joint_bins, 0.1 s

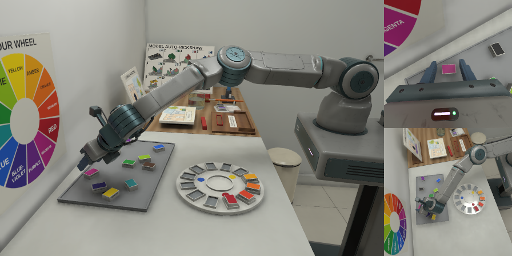R joints -9 83 53 50 73 -62 92, 812 262 58, 64 -26 -72, -37 -93 2, 51. Torso joints 535. Base. Camera 421 924 463, 13 -92 -37, -99 -16 4

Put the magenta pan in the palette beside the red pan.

128 129 128 127 128 128 128 119 128 128 128 128
